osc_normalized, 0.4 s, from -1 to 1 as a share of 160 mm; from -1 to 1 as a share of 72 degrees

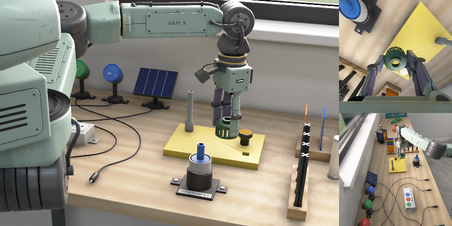R 757 140 98, 1 1 -100, 28 96 1, 53. Base. Camera 16 -612 576, 55 73 -40, 80 -60 2

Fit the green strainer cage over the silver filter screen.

[-0.440, -0.193, 0.253, 0.000, 0.000, 0.000, 0.21, 0.000, 0.000, 0.000]
